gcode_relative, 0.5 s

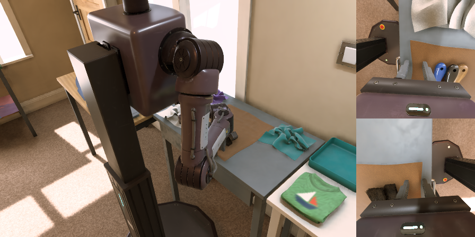R 272 -95 813, 0 0 -100, -100 0 0, 36. L 271 84 813, 0 -1 -100, 100 0 0, 36. Base. Camera -316 -679 1613, 45 67 -59, 78 -62 -10

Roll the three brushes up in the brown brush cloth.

T1 G91 G1 X-0.4 Y0.0 Z-0.7 A0.0 B0.4 C-0.5 S33.6
T2 G91 G1 X0.5 Y-0.1 Z0.7 A0.0 B-0.2 C0.2 S30.0
